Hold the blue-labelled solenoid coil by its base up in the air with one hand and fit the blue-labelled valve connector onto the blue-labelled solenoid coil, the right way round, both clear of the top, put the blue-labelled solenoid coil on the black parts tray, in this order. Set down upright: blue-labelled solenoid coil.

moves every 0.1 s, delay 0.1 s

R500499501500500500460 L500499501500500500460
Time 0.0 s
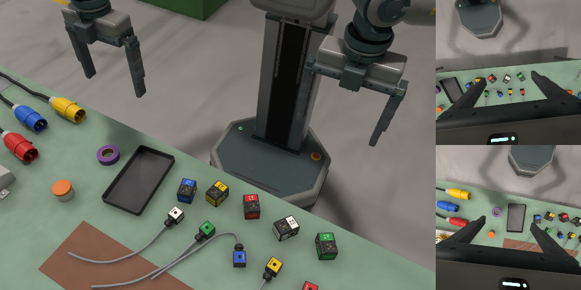C549 R443630405500600500588500453128e411574484 L556627368500600500588500453128e639572384

R505505498497499501460 L500499501500511500460
R513515493493498503460 L500499501500529500460
R523528487488497505464 L500499502500546500460
R530536482484495507500 L500499502500555500460
R535541479481495507500 L500499501500557500487e497505498
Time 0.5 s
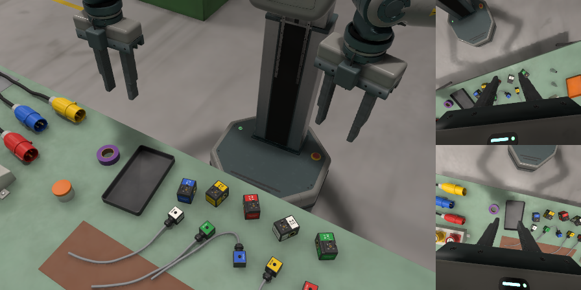C549 R447636402496600492589500455052e411575483 L556627368500600500569500427046e638573383

R537543478479494508500 L500499501500558500500
R538543477479494507500 L500499501500558500500
R538543477479494508500 L500499502500558501500
R538543477479494507500 L500499501500558501500e497507498
R539542478479494508500 L501500501500558501500
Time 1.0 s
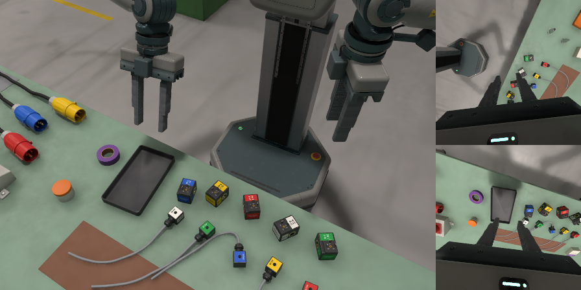C549 R462654392487592464593499462052e412585479 L556627368500600501493501400044e638576383

R538541478479494508500 L495505497499550500500
R539541479479494508500 L487514491499538500500
R535537480481494507500 L476525483499527500500e474513491
R529532483484495506500 L469533477500523500500e468515490
R521522488488496504500 L464538473500523500500e464517490
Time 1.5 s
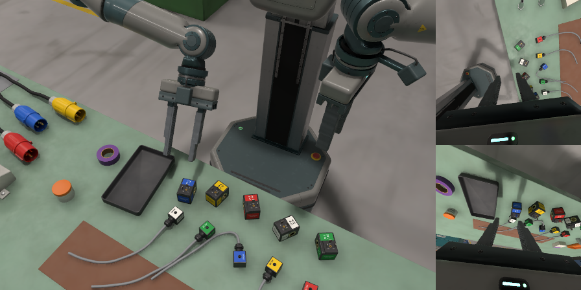C549 R477671383481577439596500471052e418601471 L551632364500600501438500422044e634580381

R513513494492498503500 L463540471499523500500
R507506498 L462541471499524500500
L462541471499524501500
R501500501 L462541471499524501500
L462541471499523501500
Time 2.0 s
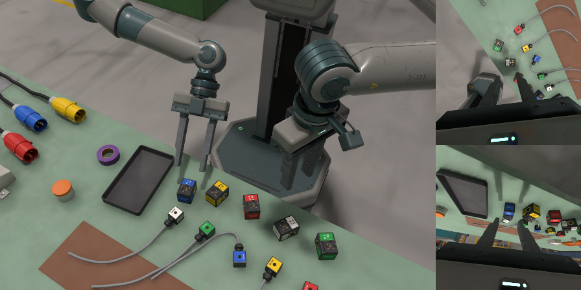C549 R482676381481571432596500473052e422610467 L536649352500600502415501447044e619587377

L462541470498523501500
L461541471498523501500
L462541470498524501500e446521503
L462541470499524500500e440520507
L466538473499522500500e442518509
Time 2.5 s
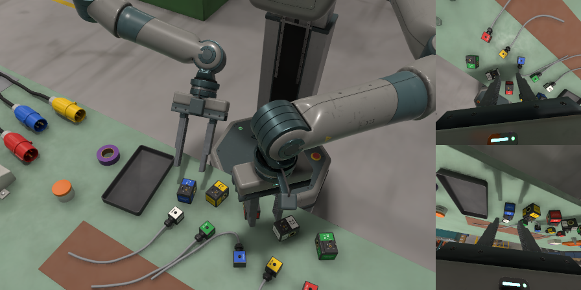C549 R481676381480571432596500473052e423609467 L521666339500600501403500477044e600596377

L471531478499518500500
L479522484498513501500
L487513490498508501500
hold
hold
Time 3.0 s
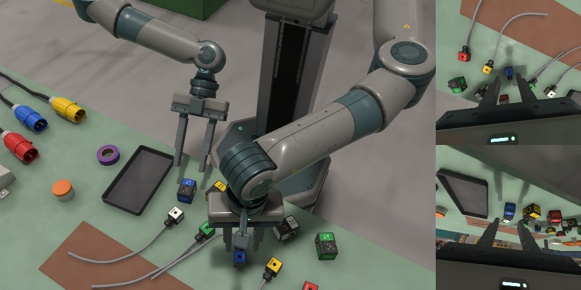C549 R481676381481571432596500473052e422610467 L511677331500600501400500499044e581602380

hold
hold
L500499501
hold
hold
R500498502
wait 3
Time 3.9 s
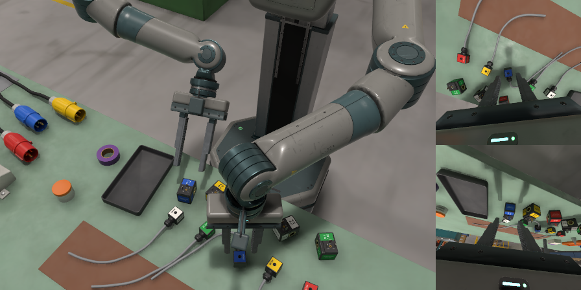C549 R481675381481571432596500473052e422610468 L511678331500600500400500499044e580602380

R501500501 L500501502
R500506498 L500513502
R499513494 L500527502
R497521490 L501538502
R497526487 L500540501
R496528486 L501529501
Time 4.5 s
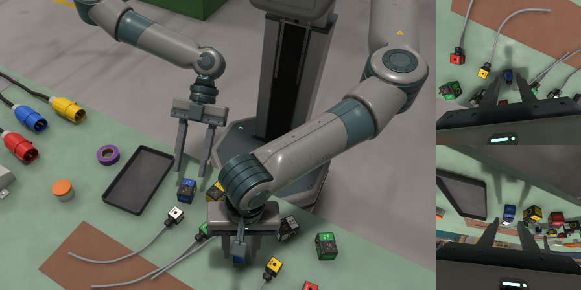C549 R481680378480571432596500473052e423612467 L510686331500600500400500499044e579607381

R496527485
R496522487
R498517490
R498510494
hold
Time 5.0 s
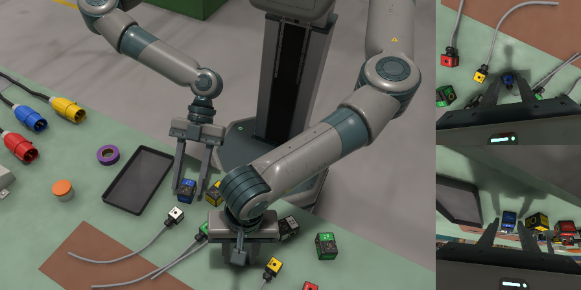C549 R479690373480571432596500473052e426618466 L510692331500600500400500499044e578611381

hold
R500499501500500500460 L500499502500500500460
R500499501500500500460 L501499502500500500460
R500499501500500500460 L500499502500500500460
L501499501500500500490
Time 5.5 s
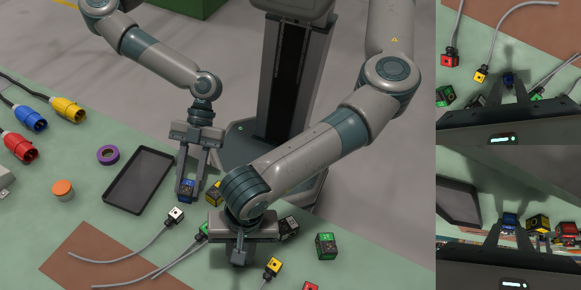C549 R479691372481571432596500473036e426619466 L510692331500600500400500499027e578611381

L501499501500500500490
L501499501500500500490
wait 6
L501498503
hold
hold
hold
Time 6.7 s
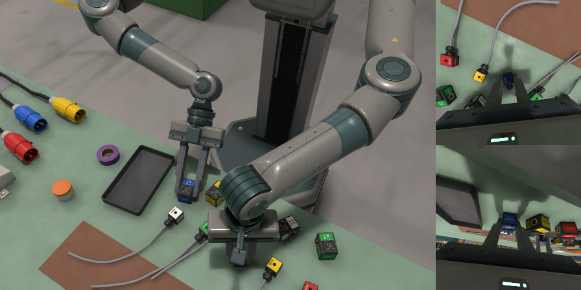C549 R479691372481571432596500473036e426619466 L511692331500600501400500499027e579611381

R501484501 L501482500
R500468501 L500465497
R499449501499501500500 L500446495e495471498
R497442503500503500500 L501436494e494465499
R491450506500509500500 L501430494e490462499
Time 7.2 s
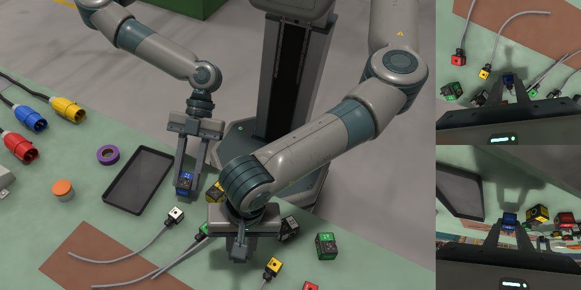C549 R479681372480571432596500472036e425614466 L511681329500600500400500499027e579607381

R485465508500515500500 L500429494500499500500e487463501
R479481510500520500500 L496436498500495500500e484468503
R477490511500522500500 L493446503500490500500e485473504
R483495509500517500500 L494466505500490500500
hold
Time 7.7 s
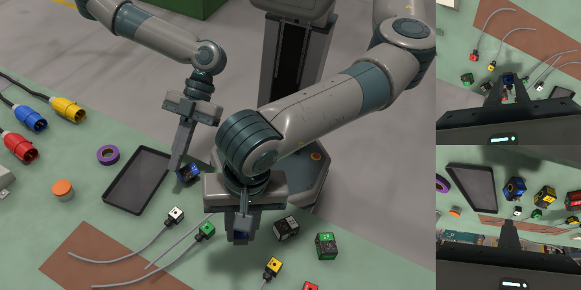C549 R472669375466571438588500452000e425606464 L509656328500600500400500493027e577592380

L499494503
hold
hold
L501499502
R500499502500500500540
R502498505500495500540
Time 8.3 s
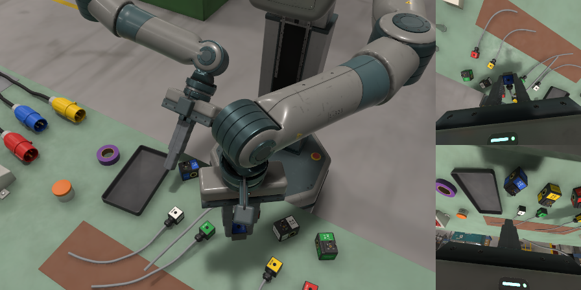C549 R470669376463571440585500447000e426606463 L508653328500600500401500489027e577589381

R503496509500490500540
R505495514500484500523
R506494517500480500500
R507494520500477500500
R508494520500475500500
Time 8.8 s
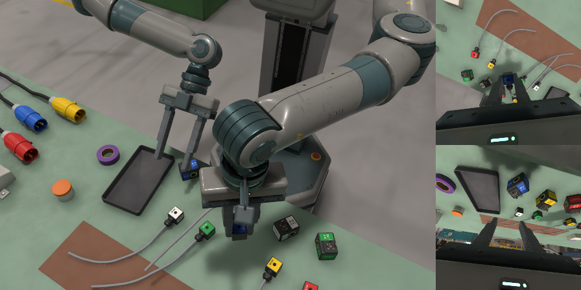C549 R471668379471571436592500460062e421605468 L509654328500600500401500489027e577589381

R508497521500475500500
R508501521500475500500
R508506522500475499500
R508511522500475499500
R508515523500475499500
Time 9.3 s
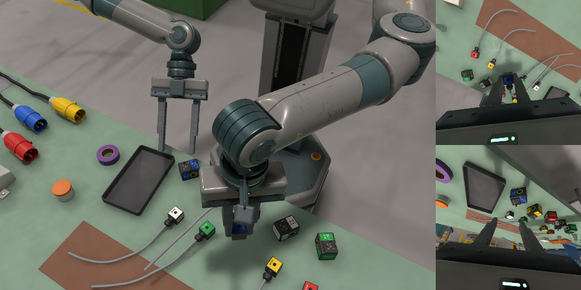C549 R474668388495571430600500494062e410602482 L509654328500600500401500489027e577589381

R509517523499476500500
R508515521499478500500
R507512518500482500500
R504508512500487500500
R503505507
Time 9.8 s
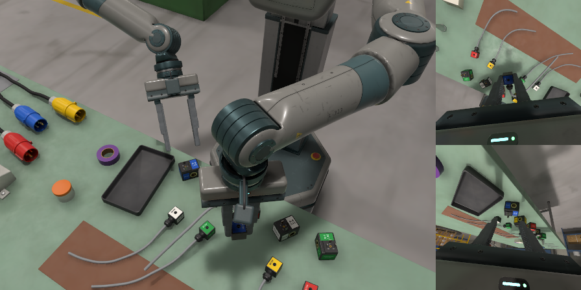C549 R477674396518570431597500526062e403602495 L508653328500600500401500489027e577589381

R502502504500496500500
hold
hold
hold
hold
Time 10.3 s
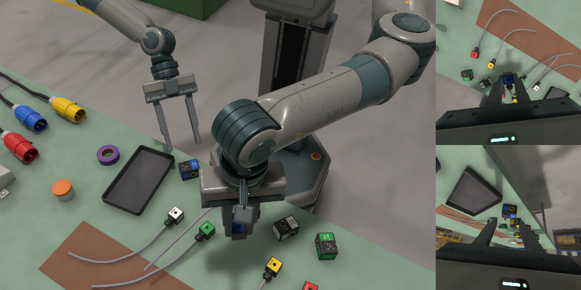C549 R478676398523570433595500533062e402601497 L508654328500600500401500489027e577589381

hold
hold
R502499501
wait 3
R502506497
R503514494
R505522490e508514486
R505526488
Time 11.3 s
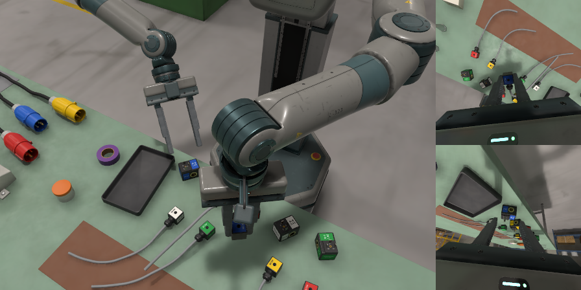C549 R478678397523571433595500533062e403602496 L509653328500600500401500489027e577589381

R507527486
R506527485
R506522486
R505517489
R504510494
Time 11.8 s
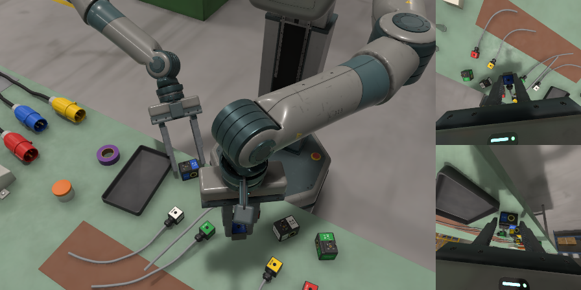C549 R480689391523571433595500533062e406610490 L509654328500600500401500489027e577589381

hold
hold
R501499500500500500460
R501499500500500500460
R501499501500500500460
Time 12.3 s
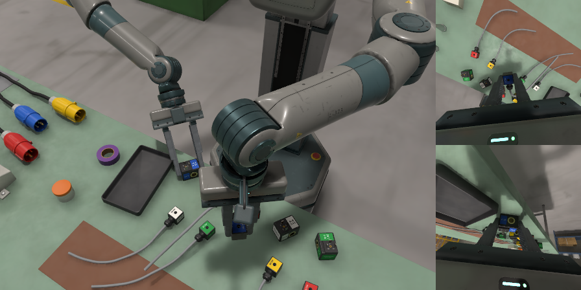C549 R481691389523571433595500533050e408612488 L509653328500600500401500489027e577589381

R501499501500500500490
R500499501500500500490
R500499501500500500490
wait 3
R501499501
hold
hold
R501484501
R501468501 L500498503500499500500
R500449499500502500500 L494497511500495500500
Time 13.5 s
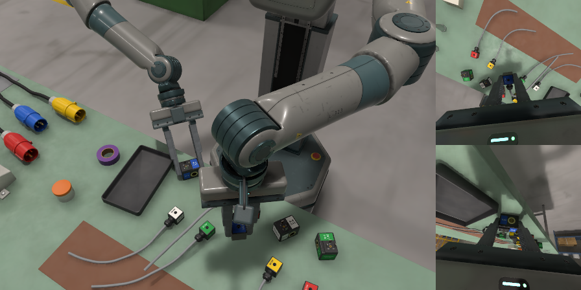C549 R481689389523571433595500532050e408612488 L508654328500600500401500489027e577589381

R499442498500505500500e498458495 L486495522500490500500
R498451494500511500500e502472491 L477494533500484500500
R495468491500517500500e507489486 L472494540500481500500
R494484488500521500500e511504481 L468493543500479500500
R493491487499523500500 L467493544500478500500
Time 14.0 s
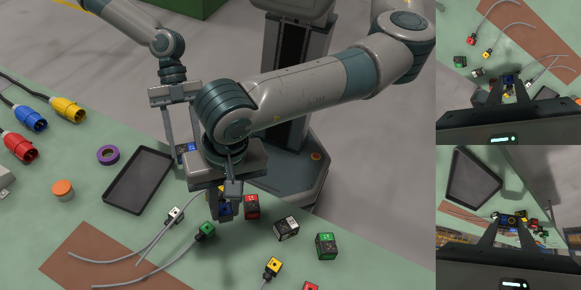C549 R480671387514571431598500520050e407599487 L501652338500600500404500472027e576589381

R493494487499523500500 L467493545500477500500
R493495488499523500500 L467493546501477500500
R493496488500524500500 L467493546501477500500e474496510
R493496488500524500500 L467493545501477500500
R493496488500524501500 L467493545500477500500
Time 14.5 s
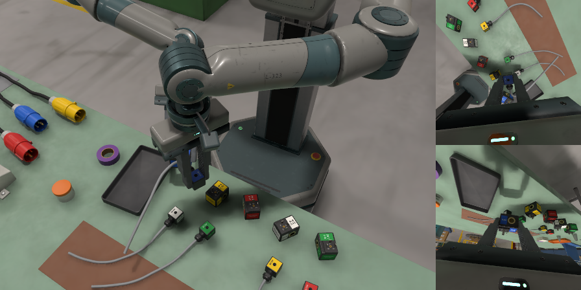C549 R476670382491571430599499487050e413603477 L487650356500600500418500443027e568588383

R493497489500523501500 L467493545500478500500
R493496489500523501500 L468494545500478500500
R493496490500523500500 L469497543500479500500
R494496492499520500500 L476508534500483500500
R496497494499516500500 L485518522500489501500e485511507
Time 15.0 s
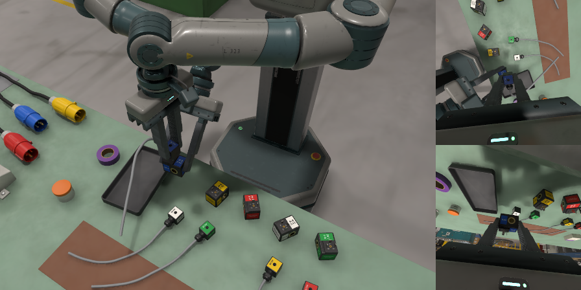C549 R473669377469571437590500455050e423606466 L473648374500600500440500420027e558587388

L494520511e492510503
L499514505e495508501
hold
L501501501500500500500
hold
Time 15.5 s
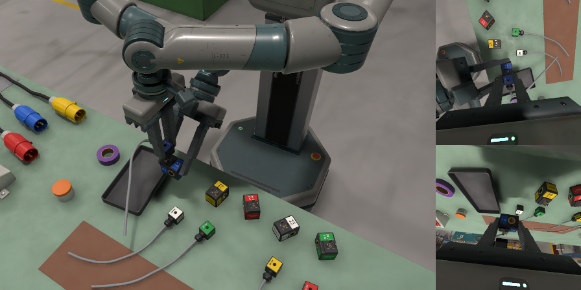C549 R472669375462571440584500446050e428607461 L470654378500600500445500416027e555589390

hold
hold
hold
hold
L502499501
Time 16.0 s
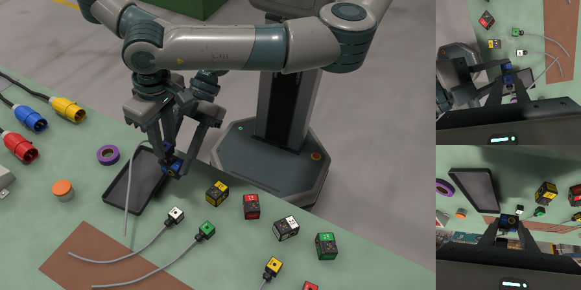C549 R472669375462571440584500446050e428607461 L470654378500600500445500416027e554590390

hold
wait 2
L502503501499499500500
L502508500499498500500
L502512500
L501514500
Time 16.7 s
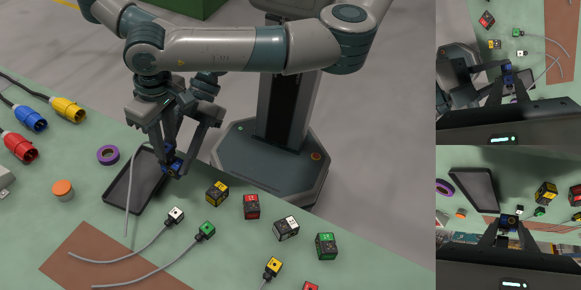C549 R472668375462571440584500446050e428607461 L470656377500600500446500416027e555590389

L501516501
L502519501
L502520501
R501493501499501501500 L502520501
R501491500 L503518501
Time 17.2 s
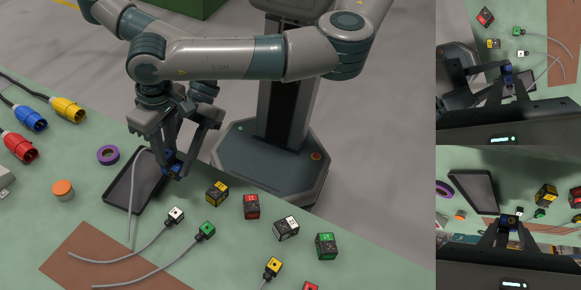C549 R472670375463572441584499446050e428608462 L470661377500600500447500415027e555593389

L503513501
L503504501
R501489501 L502496501
L502492502
L502492502
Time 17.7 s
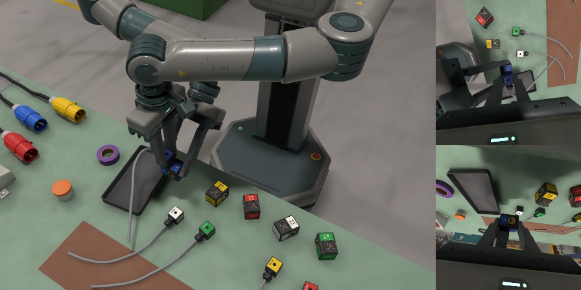C549 R472669375462571441584499446050e428608461 L470661377500600499447499415027e555594389

L502494502
L502497502
hold
hold
L502498501500500500515
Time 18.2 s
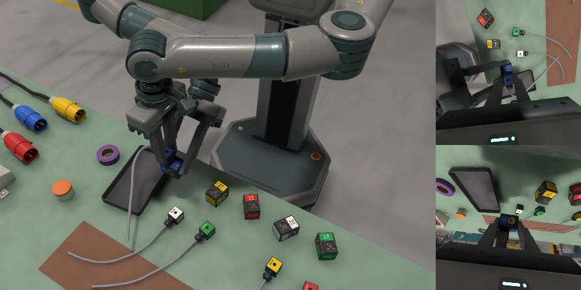C549 R472668375462571440584500446050e428607461 L470659377500600499447499415027e555593389

hold
hold
hold
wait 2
L501484502e496489502
R500499501500499500500 L503469501
